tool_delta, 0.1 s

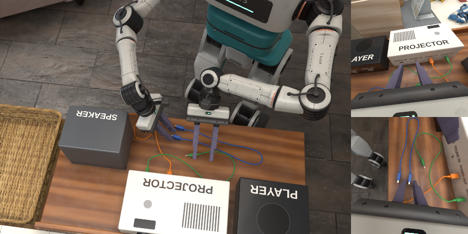R -27 1228 537, 44 89 -14, -32 0 -95, 23. L 81 1140 420, -9 68 -72, -99 0 12, 43. Base. Camera 1258, -1 90 44, 100 1 0

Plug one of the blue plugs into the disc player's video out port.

R499500509500500500500 L500500500 B500500500
